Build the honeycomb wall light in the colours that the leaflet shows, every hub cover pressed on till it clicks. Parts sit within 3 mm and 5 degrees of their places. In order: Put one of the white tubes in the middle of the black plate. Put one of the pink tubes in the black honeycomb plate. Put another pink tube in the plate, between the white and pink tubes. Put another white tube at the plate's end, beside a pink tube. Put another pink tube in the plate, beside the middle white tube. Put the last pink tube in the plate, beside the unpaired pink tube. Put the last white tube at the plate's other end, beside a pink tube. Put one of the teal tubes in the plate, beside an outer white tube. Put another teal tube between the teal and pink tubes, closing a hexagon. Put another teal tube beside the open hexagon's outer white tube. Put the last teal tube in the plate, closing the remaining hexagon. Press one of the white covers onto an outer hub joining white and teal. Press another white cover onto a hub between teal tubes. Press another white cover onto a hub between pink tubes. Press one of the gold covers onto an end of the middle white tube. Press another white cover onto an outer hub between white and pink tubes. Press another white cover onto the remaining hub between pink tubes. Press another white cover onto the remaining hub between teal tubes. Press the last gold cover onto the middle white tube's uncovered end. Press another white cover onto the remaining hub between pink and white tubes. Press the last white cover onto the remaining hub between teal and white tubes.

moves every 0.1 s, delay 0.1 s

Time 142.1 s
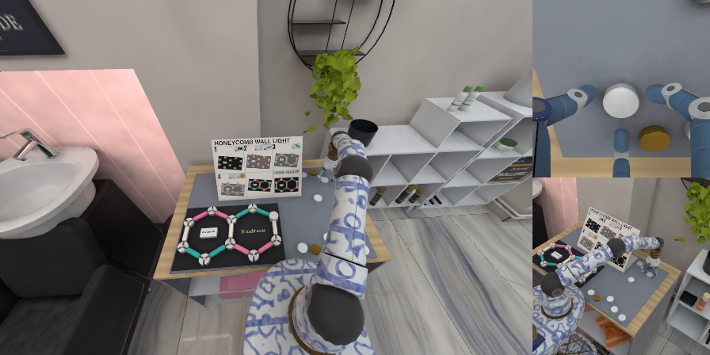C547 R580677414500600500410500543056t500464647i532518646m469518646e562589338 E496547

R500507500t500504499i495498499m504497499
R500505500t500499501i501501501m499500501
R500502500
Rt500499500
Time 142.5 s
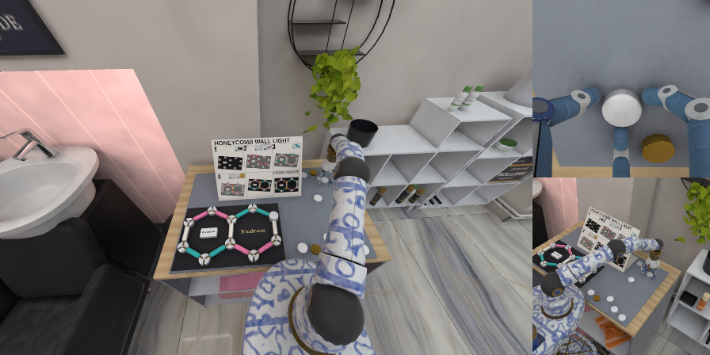C547 R580680414501600500410501543049t500467646i528516646m472516646e562591339 E496547

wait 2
Rt500505500i497498500m504498500
Rt500504500i496498500
Rt500504500
Rt500505500i496498500m504498500
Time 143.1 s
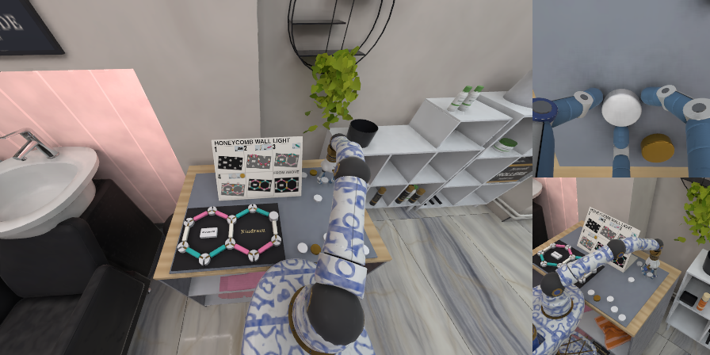C547 R580680414500600500410501543045t500470646i527516647m474515646e562591339 E496547

Ri496498500m504498500
Rt500504500i496497500m504498500
Rt500499500i495497500m499500500
Ri495497500m499500500
hold
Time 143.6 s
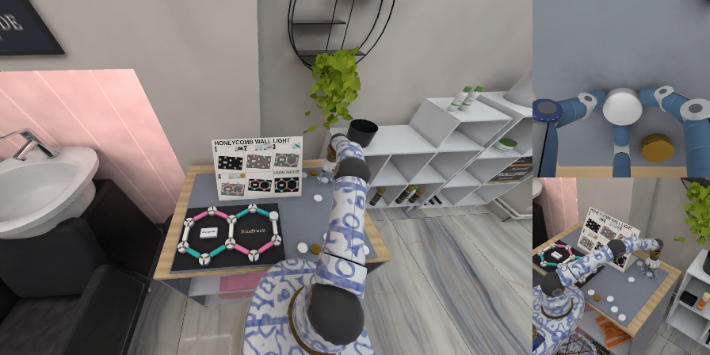C547 R580680414500600500410500543040t500473647i525515647m476514647e562591339 E496547

Ri494497500
hold
Ri496498499
Rt500505498i492495496m507496497
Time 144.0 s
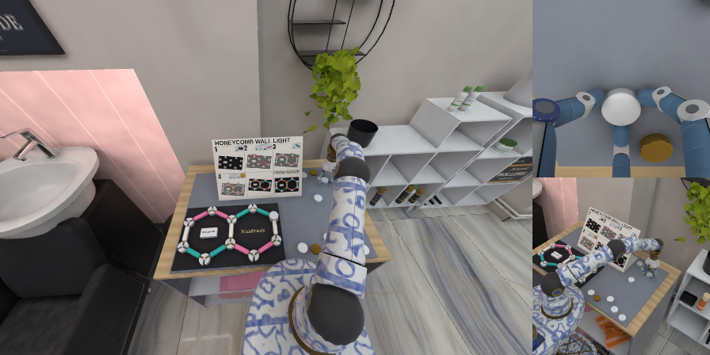C547 R580679414500600499410500543040t500472647i524514648m475514647e562591339 E496547

Rt500510496i486492493m513492494
Rt500514495i482489491m518490492
Ri483490492
hold
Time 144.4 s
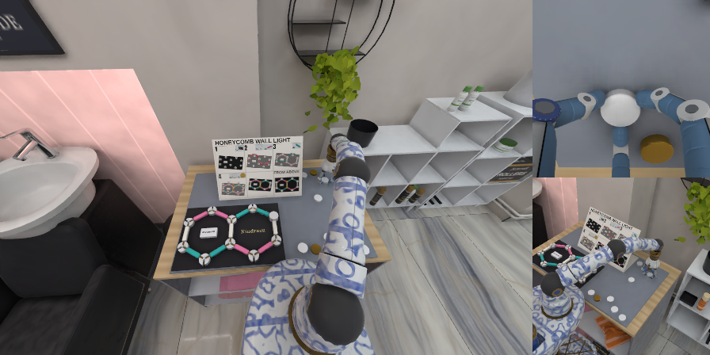C547 R580680414500600499410500543036t500474646i522513646m476513646e562591339 E496547

hold
R500491500t500521490i473485484m527484485
R500480499500499500500t500532482i461478470m539478471
R497470494500496500500t500535479i459477466m542476467
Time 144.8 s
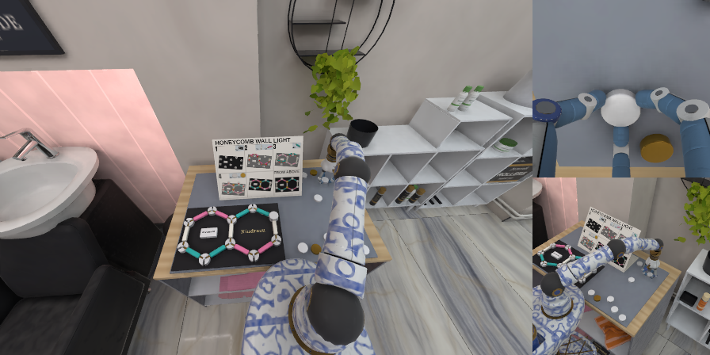C547 R580679414501600500410501543035t500474646i522512646m477513646e562590339 E496547

R494464487500492500500i459477466m542476466
R489464475500486500500
R483468463500481500500
R480473457500478500500
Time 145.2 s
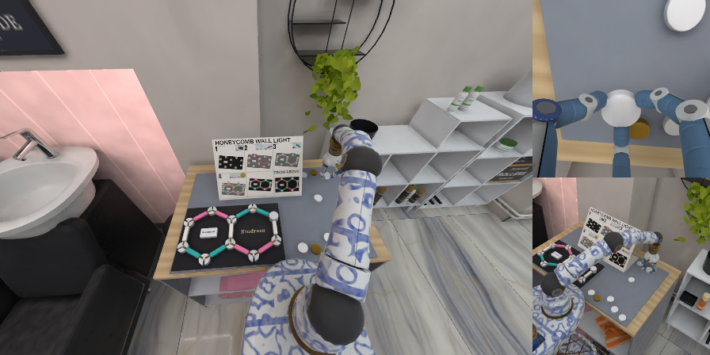C547 R576662406501600501404501527034t500475645i521512646m477513646e560568328 E496547

R479477456499476500500
R476480457499475500500
R473483459499474500500
R466487461498474500500
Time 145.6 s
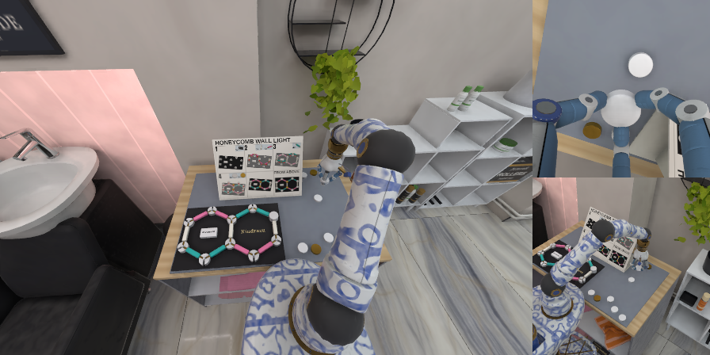C547 R568654389501600501400501496034t500475645i521512646m477513646e558553316 E496547

R460491465498475500500
R454497470499476500500
R449502475499479501500
R445506480499484501500
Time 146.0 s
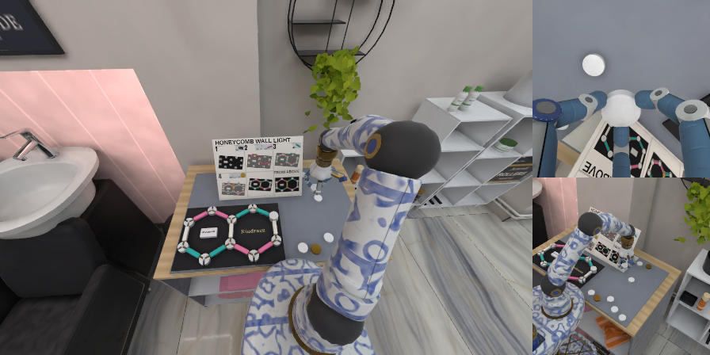C547 R551650373502600501409502459034t500475645i521512646m477513646e552542304 E496547

R444510485499489500500
R442513488
R441514490
R442514493500500501500
